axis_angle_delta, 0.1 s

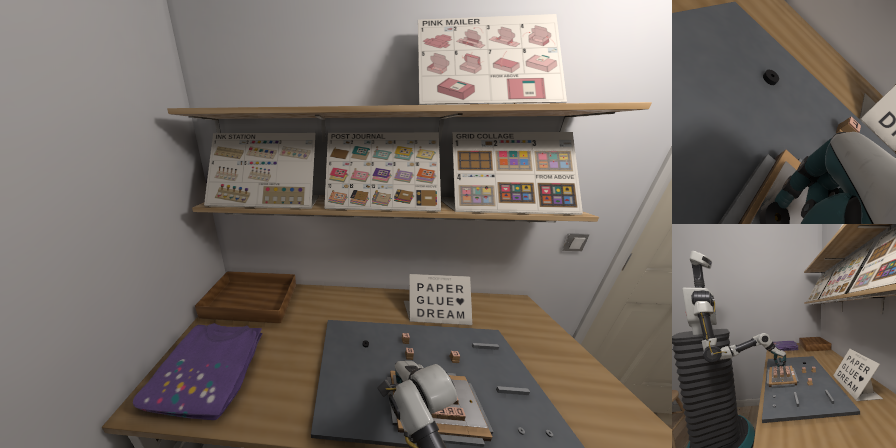R 441 -324 57, 1 0 -100, 98 -22 1, 7, tips 15 32 124, 15 64 125, 6 44 71, -10 40 63, -21 39 57. Base. Camera 80 -29 757, 90 -24 -37, -26 -96 0

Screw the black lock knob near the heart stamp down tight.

position: 0.0 0.0 -0.1; rotation: 0.00 0.00 -1.00 16.5; gripper: 0.0; thumb: 0.3 2.4 -0.9; index: 0.4 -2.5 -1.0; middle: 0.0 0.0 -0.2; ring: 0.0 0.0 -0.2; little: 0.0 0.1 -0.1
base: 0.0 0.0 0.0
